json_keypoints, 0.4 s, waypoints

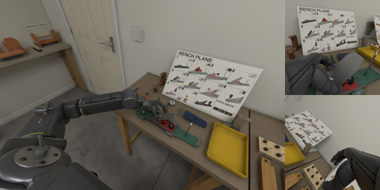R 432 -399 1041, 41 9 -91, 89 19 42, 52, tips 11 7 104, 18 72 105, 3 72 105, -8 31 50, -17 32 45. L 484 113 917, -9 -66 -74, -99 15 -1, 45, tips 12 -10 105, 20 -67 105, 6 -67 105, -8 -36 47, -18 -35 43. Base. Camera 126 38 1375, 66 35 -67, 47 -88 0
{"right": {"points": [382.3, -409.9, 1150.2, 399.5, -406.0, 1026.1, 463.6, -392.5, 1056.5], "thumb": [10.5, 7.2, 104.2], "index": [17.7, 72.1, 105.1], "middle": [3.4, 71.9, 105.3], "ring": [-8.1, 31.2, 50.1], "little": [-17.3, 31.6, 45.3]}, "left": {"points": [495.0, 192.8, 1005.9, 451.7, 118.3, 916.4, 515.6, 108.5, 917.0], "thumb": [11.9, -10.0, 104.5], "index": [20.3, -67.3, 105.2], "middle": [5.8, -67.3, 105.3], "ring": [-8.3, -36.3, 46.9], "little": [-17.9, -34.6, 42.9]}, "base": [0.0, 0.0, 0.000]}

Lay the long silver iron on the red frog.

{"right": {"points": [382.4, -409.1, 1150.4, 399.5, -405.6, 1026.4, 463.4, -392.8, 1056.3], "thumb": [10.8, 7.4, 104.1], "ring": [-8.3, 31.2, 49.7], "little": [-16.1, 31.5, 45.6]}, "left": {"points": [493.4, 186.7, 1000.4, 457.3, 110.9, 911.0, 506.8, 103.4, 911.4], "thumb": [13.7, -32.0, 100.6], "index": [18.7, -56.3, 103.5], "middle": [4.6, -55.2, 102.4], "ring": [-8.4, -36.6, 46.8], "little": [-17.4, -33.8, 43.6]}, "base": [0.1, -0.6, 0.001]}
